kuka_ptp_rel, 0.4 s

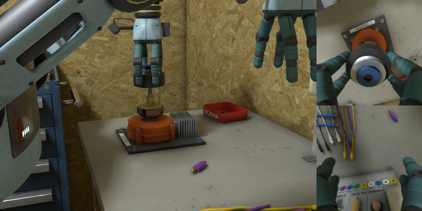R joints 132 0 -128 43 -36 99 124, 545 -61 217, 0 0 -100, 0 100 0, 112, tips 19 -66 131, 19 66 131, -19 66 131, -19 -66 131. L joints 138 62 -106 122 -58 100 139, 350 221 156, 0 0 -100, 20 98 0, 59, tips 19 36 130, 19 -39 131, -19 -38 131, -19 36 131. Torso joints 560. Base. Camera 279 -624 313, 10 96 -26, 99 -11 -2

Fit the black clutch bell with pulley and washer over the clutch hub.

R: PTP_REL {A1 -0.01, A2 -0.06, A3 0.01, A4 -0.16, A5 0.01, A6 0.10, A7 -0.05}
L: PTP_REL {A1 -1.48, A2 1.69, A3 -3.95, A4 3.78, A5 -3.92, A6 -4.38, A7 0.21}
L: GRIP(43.9)
